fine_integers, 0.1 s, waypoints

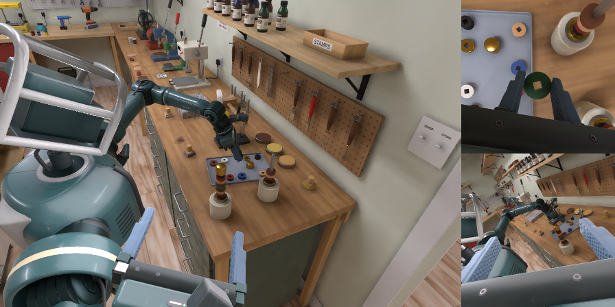R 259 -299 488, 34 94 -7, 90 -35 -26, 110. L 519 280 153, 43 -12 -89, -27 -96 0, 35. Base. Camera 235 -525 778, 24 77 -59, 96 -27 3
25874,-29853,48842,-15970,-8262,-12338,11000,51897,27978,15281,29684,-4086,7080,3545,0,0,0

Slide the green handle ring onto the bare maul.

25892,-29861,48809,-15968,-8265,-12336,11000,54455,24743,18865,29475,-4777,7049,3160,31,-54,-6
